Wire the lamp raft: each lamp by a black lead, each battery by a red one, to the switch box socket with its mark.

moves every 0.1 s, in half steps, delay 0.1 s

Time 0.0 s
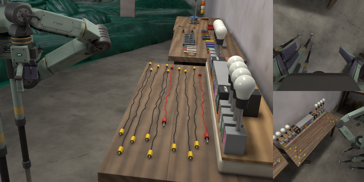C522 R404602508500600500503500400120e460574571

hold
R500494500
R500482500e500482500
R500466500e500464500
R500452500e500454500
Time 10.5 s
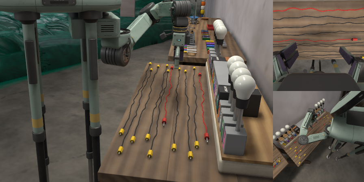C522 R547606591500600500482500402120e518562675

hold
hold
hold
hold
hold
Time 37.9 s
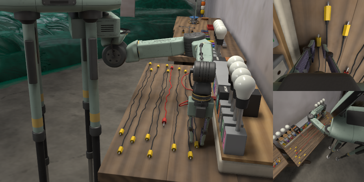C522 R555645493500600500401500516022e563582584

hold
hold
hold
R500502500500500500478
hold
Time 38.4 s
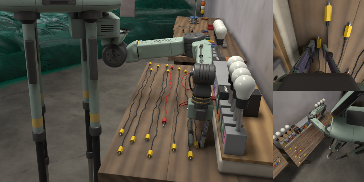C522 R555645493500600500401500516022e563581583

hold
hold
hold
hold
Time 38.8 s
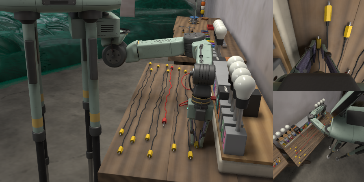C522 R555645493500600500401500516014e563581583

hold
hold
hold
hold
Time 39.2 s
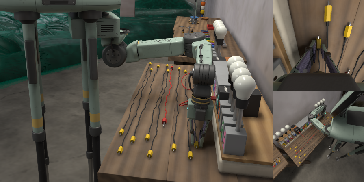C522 R555645493500600500401500516014e563581583

R500490502
R501478508500498500500
R500458518500492500500
R500444530500484500500
R498436545500474500500e498460543
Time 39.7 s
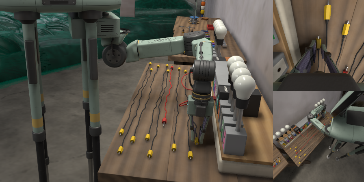C522 R555639496500600500401500512014e563577587

R496436557502466502500e495454551
R496436561502464502500e491452556
R496438561502462502500
R499448569502460500500
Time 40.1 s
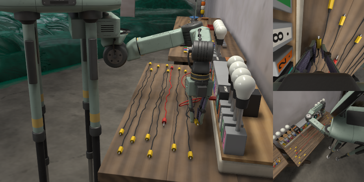C522 R555626508500600500401500488014e562568599

R504462574502462502500
R509480580502462502500e500510575
R514490585502462502500e499518579
R514496587502462502500
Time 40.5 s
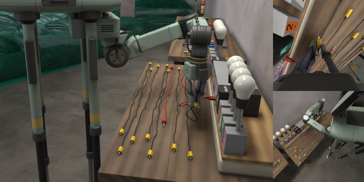C522 R556619524500600501408500460014e561567616

R514496587502462500500
R514498587502462500500
R514498589502462502500e467492587
R514496589500462502500
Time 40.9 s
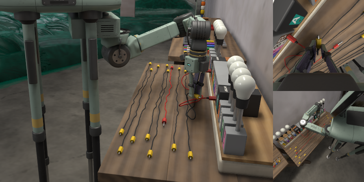C522 R559618543499600501424500435014e555566635

R514496587500462502500
R514496587502462502500
R514496587502462502500e451494573
R516500587502460500500
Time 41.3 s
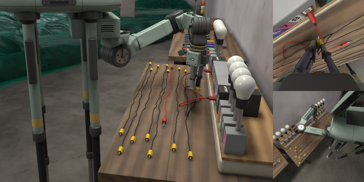C522 R562617562498600501445500417014e546566652

R520504584502462500500
R530516573502462502500
R539528561500464502500
R540534545500470500500
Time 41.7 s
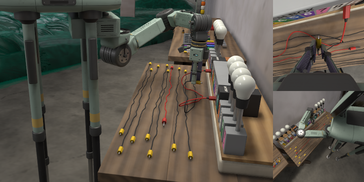C522 R567619579497600501471500404014e537569664

R536530527502480500500e491506511
R526522513502488500500
R515514504
R506506499
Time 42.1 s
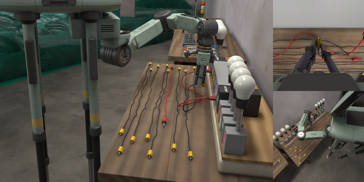C522 R573625584497600501484500401014e536570665

hold
hold
hold
hold
R510500499500498498500
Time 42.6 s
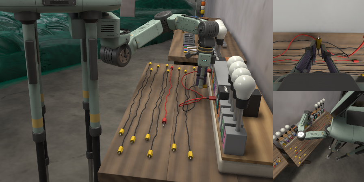C522 R574625584497600501484500401014e537570665

R520500497499498496500
R522502495499498496500
R520502495499498496500
R518500496
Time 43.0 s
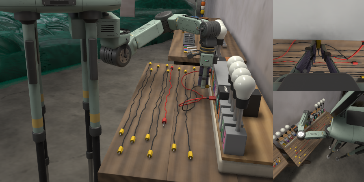C522 R577626583499600500485500401014e538571664

R518500498
R518500498
R520500497
R524500495
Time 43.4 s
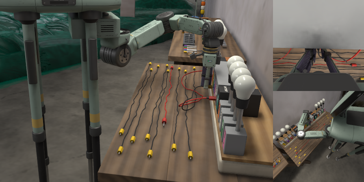C522 R580625583499600500486500401014e539571662

R525500495
R525502495
hold
hold
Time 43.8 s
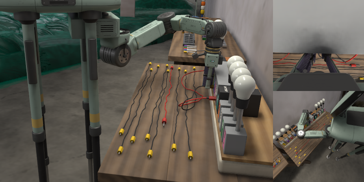C522 R582625583498600501486501401014e541571661

R508502499
R498502500
R496500501
hold
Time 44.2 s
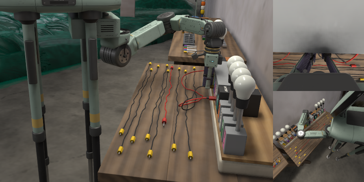C522 R582626583500600500486500401014e540571662

hold
R498500500500500500510
R498500500500500500507
hold
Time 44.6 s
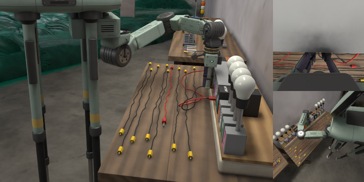C522 R581626583500600500486500401018e539571662

hold
hold
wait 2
R500488500e496488499
R498472500e494482499
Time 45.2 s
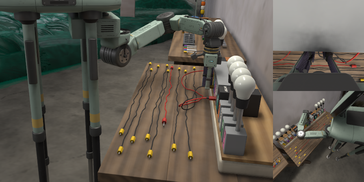C522 R581625583500600500486500401021e539570662

R491454507500498500500e486478504
R482446519500494500500e475472511
R467454539500486500500
R453466559500478498513
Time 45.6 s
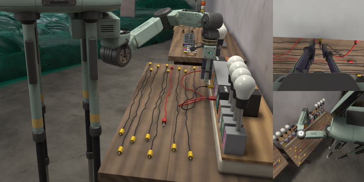C522 R577615587500600500491500400021e533565665

R454480577500470498500
R463490588500466500500e417498558
R485500597500464500500e420504551
R503504598500464500500e429508542
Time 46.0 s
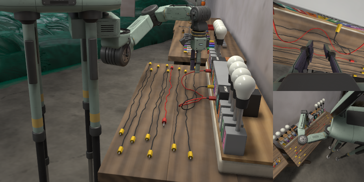C522 R570612605502600500515500401034e516565678

R513508599502464500500e438510533
R518508603502462498500e441512528
R518508603502462498500e445510524
R518508604502462498500e448506519
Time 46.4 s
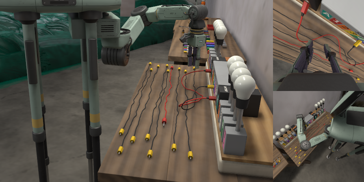C522 R573613627503600501541499409034e503568684

R518510603504464497500e454506516
R518508601502464498500e463506511
R516508601502464500500e469504508
R516508603504462499500e473504508
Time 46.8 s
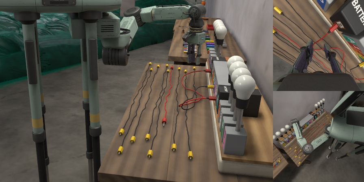C522 R577615649504600502564499423034e495569687

R518508603504462497500e478502505
R518508603504462497500e484502504
R518508603504462497500e490504503
R518508603504462497500e498504502
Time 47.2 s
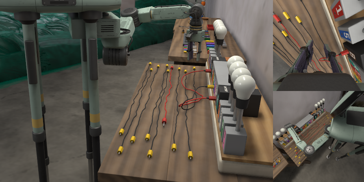C522 R580617671504600505583500445034e491570688

R517512597502464500500e504502499
R519516596504464499500
R524530588504464497500
R529546577504462497500
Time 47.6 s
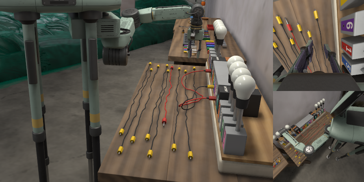C522 R584621692502600507595500469034e493572688

R529560565504466499500
R527564553504470499500e530528500
R519558538504480497500e520524501
R514544526502490498500e514522502
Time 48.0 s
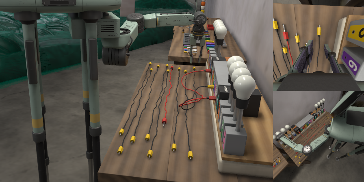C522 R589634704500600509600500491034e499578688

R508530515e506514501
R503518506
R500508502502500500500
hold
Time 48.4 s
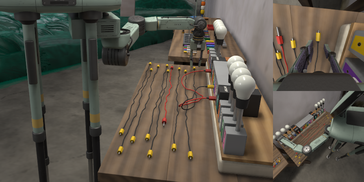C522 R590638706501600510600500492034e500581689

hold
hold
R499506504500502500488
R499516508500506500500
R498526512500508500500
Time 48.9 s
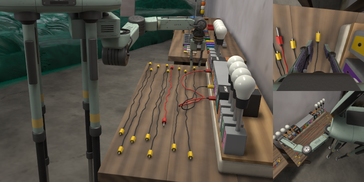C522 R590639707501600510600500491030e500581689

R498530512500508500500
R499526510
R501516504
hold
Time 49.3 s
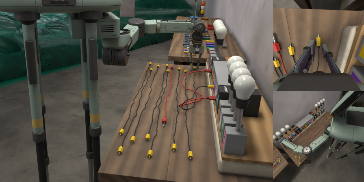C522 R590644709501600510599500487022e500585690

R500502500
R500502500500500500478
hold
hold
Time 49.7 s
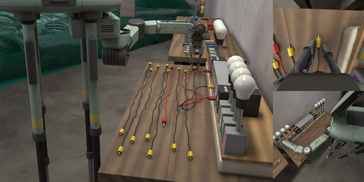C522 R590645709501600510599500487018e500585690

hold
hold
hold
hold
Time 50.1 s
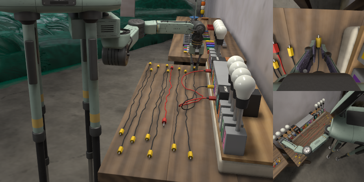C522 R590645709501600510599500487014e500585690

hold
R500492498
R499480494
R496466486500506500500
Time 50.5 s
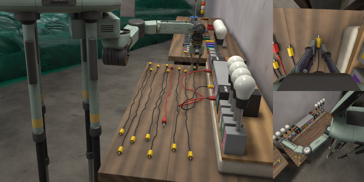C522 R590644709501600510599500487014e499584689

R495458480500514500500
R493458475500524500500e488476500
R490464473500530500500e484476500
R490464471500534500500e482480500
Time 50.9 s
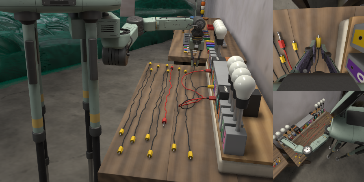C522 R589636704503599510597500474014e496579689

R490466471498536500500e484484500
R490468469498536500500
R490468469500536500500
R490468471500536500500
